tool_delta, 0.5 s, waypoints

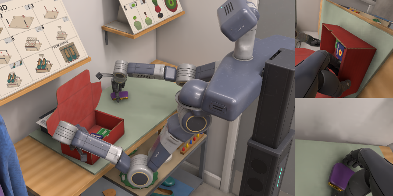R -161 1006 1626, 0 100 0, -21 0 98, 79, tips 15 1 125, 21 94 125, 4 95 125, -13 97 122, -28 98 105. L -294 961 1160, -46 81 35, -68 -6 -73, 5, tips 16 -35 124, 21 -57 126, 4 -54 125, -12 -51 121, -27 -51 109. Base. Camera 1033, 0 53 85, 100 0 0

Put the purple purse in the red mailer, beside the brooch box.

R500500502500500500494t500502499i500496500m500495500r500495500l500485504 L500500500500500500495t498487495i499511496m500503498r500502499l499499500 B500500500
